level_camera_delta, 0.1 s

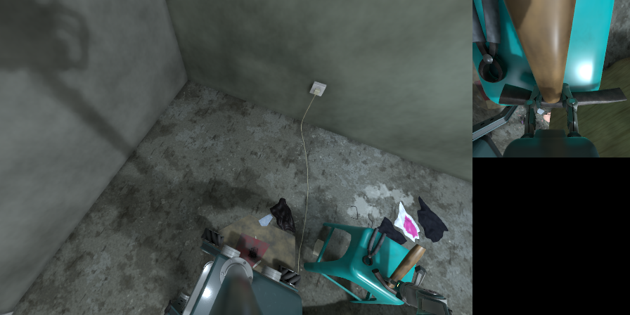R 643 973 -121, 11 98 18, 83 1 -56, 26. Base. Head 115 65. Camera 980, 0 91 42, 100 0 0

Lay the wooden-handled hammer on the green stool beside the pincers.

R503515502500500499474 B500500500
